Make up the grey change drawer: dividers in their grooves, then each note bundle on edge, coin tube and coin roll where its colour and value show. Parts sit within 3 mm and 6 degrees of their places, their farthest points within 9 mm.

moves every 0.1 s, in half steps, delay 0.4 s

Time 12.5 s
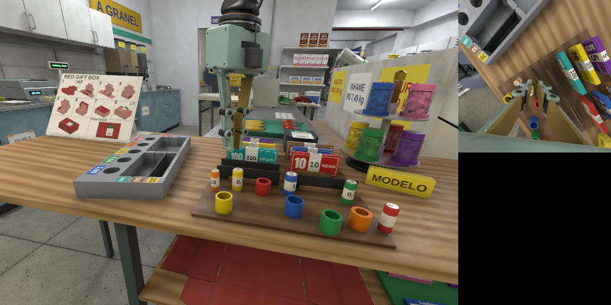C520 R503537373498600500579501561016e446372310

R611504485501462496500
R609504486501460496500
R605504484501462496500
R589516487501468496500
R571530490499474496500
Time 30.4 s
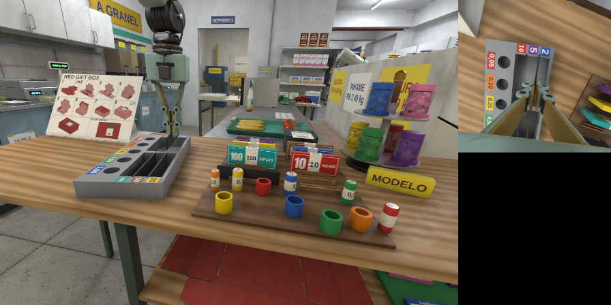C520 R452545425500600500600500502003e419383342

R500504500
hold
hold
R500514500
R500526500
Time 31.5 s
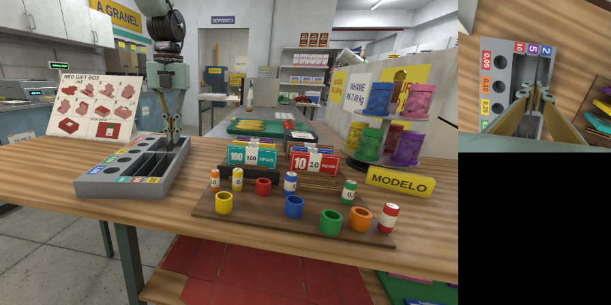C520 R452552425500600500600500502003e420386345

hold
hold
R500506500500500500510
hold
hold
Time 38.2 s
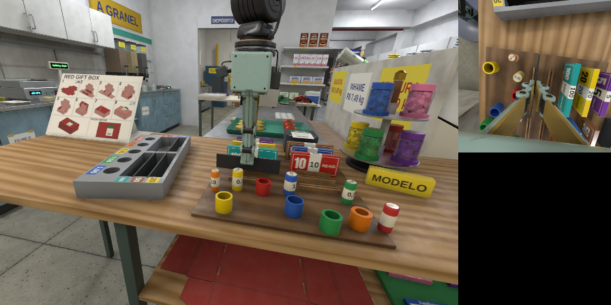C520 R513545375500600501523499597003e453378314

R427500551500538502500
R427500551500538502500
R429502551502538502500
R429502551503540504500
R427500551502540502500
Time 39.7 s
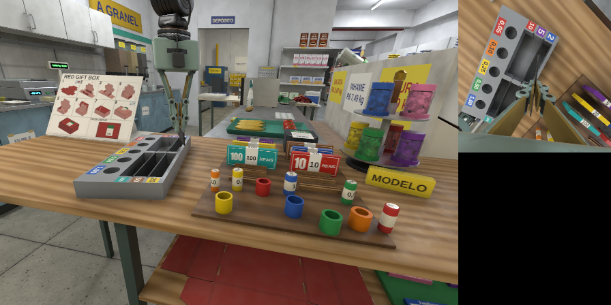C520 R462537412501600500594499535003e421375333

R480536514502512502500
R493528505
R500516502
R500508500
hold
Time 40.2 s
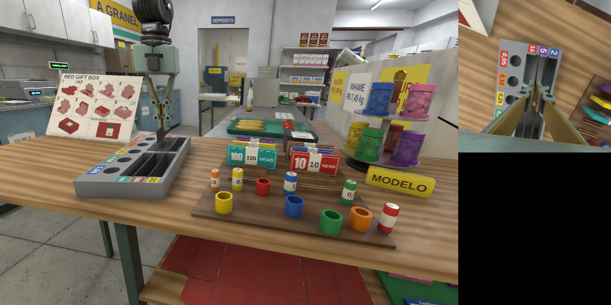C520 R444541424501600499600499503003e413379340

hold
R500502500
R500506500
R500510500
R500512500
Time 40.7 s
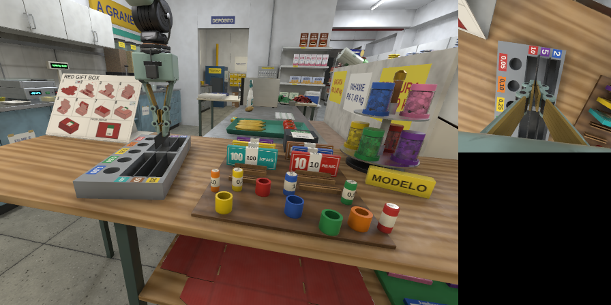C520 R443545425500600500600500501003e413381342

R500510500
R500510500
hold
hold
hold
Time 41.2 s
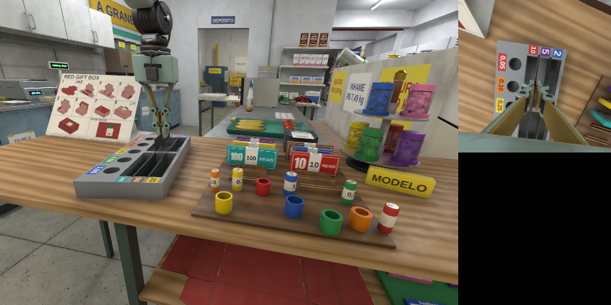C520 R443546425500600500600500501003e413382343

R500512500
R500524500
R500536500
R500538500
R500536500
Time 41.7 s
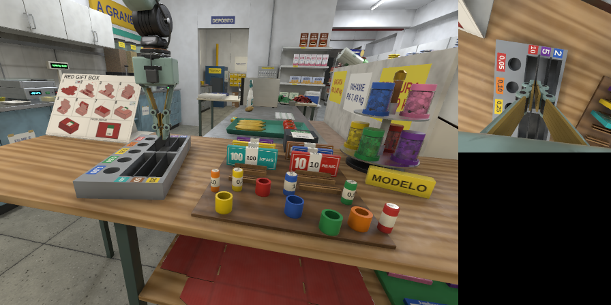C520 R443548425501600500600499501003e414382344

R500530500
R500518500
R500510500
hold
hold
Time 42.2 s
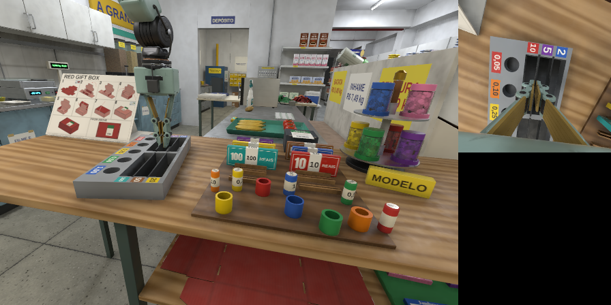C520 R443555425500600500600500501003e415386347

R500506500500500502510
hold
hold
hold
hold
hold
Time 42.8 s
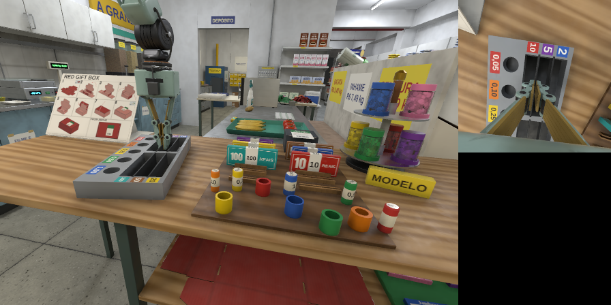C520 R443557425500600500600500501008e415387348

R500488500500500500510
R500472500
R500444500
R504424499500498500500
R520416497500494500500
R539424493500488500500
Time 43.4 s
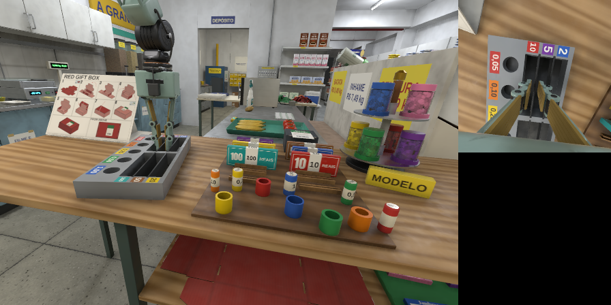C520 R443557425500600500600500501019e415387348

R567448489498480500500
R589468487498472500500
R605490484498468500500
R608498482498468500500
R608500482500466498500
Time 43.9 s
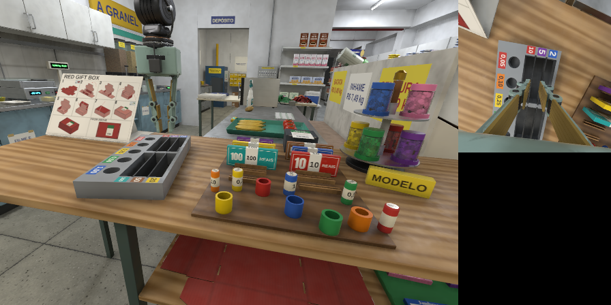C520 R447539424500600501600500506026e415378339

R608502482500466498500
R608502482500466498500
R610502481500466498500
R608500482501468496500
R608502482501468496500
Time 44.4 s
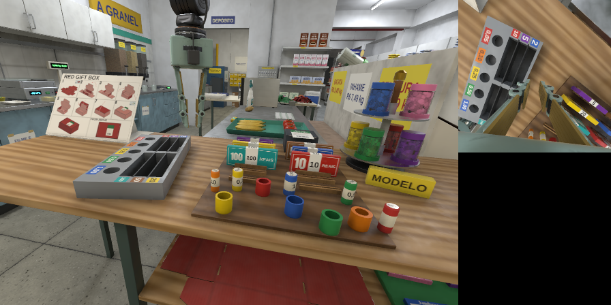C520 R473534420499600500594501533026e428381335

R608502482499466496500
R611500483499466496500
R608500482502468498500
R608502482502468498500
R608502482501466496500
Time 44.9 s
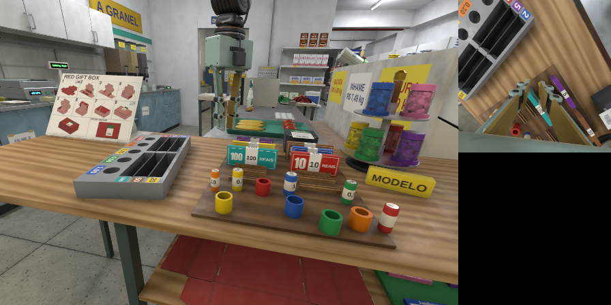C520 R501534415499600500580501560026e444387333

R607502484499466496500
R606500482499468496500
R609502484502468498500
R605502484502468498500
R601504485501470496500
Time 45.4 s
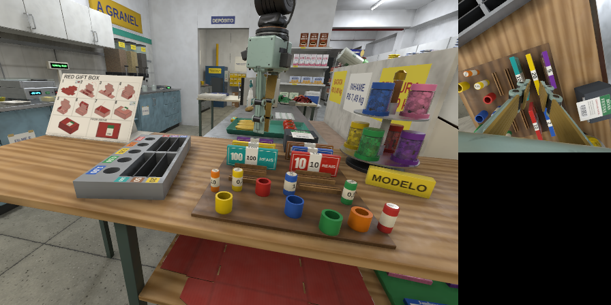C520 R530534410499600500557501582026e460397331

R583516488501474496500
R565526489501480496500
R542534495501488496500
R522532498499494496500
R508518499
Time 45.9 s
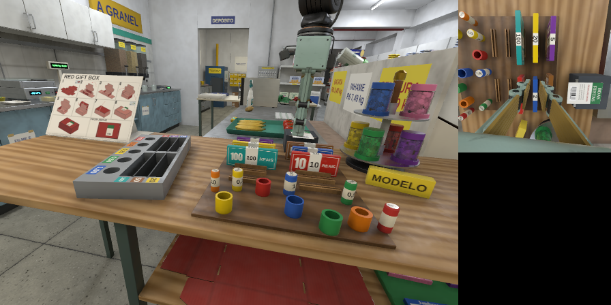C520 R558534405498600500530501595026e477412329

hold
R498500500502500498500
hold
hold
R500512500
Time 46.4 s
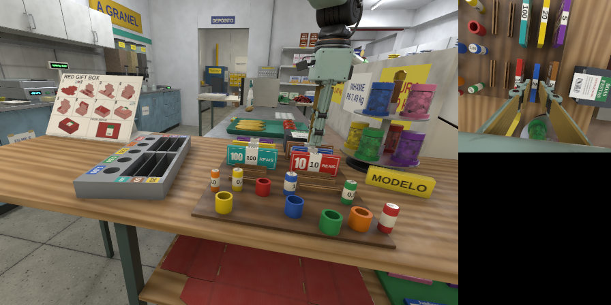C520 R568541403499600499520501598026e483422329

R500524500
R500532500
R500526500
R500514500
hold
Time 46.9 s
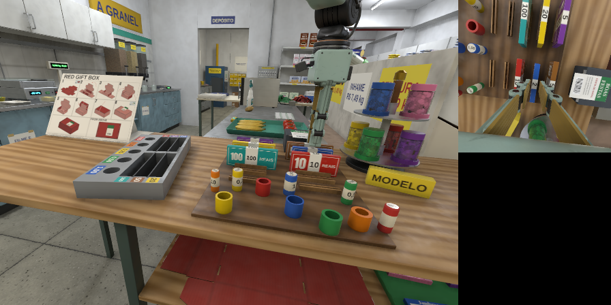C520 R568542403500600500520500598026e483421329

hold
hold
hold
R500500500500500500474
hold
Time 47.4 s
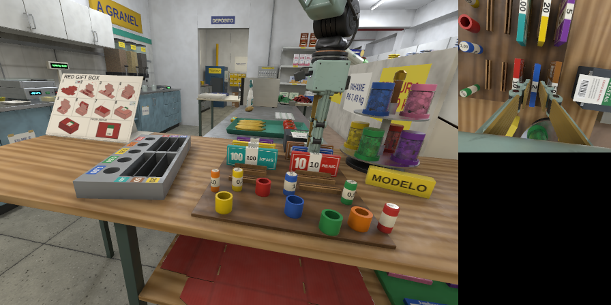C520 R568547403500600500520500598026e484423330

hold
hold
hold
hold
hold
hold
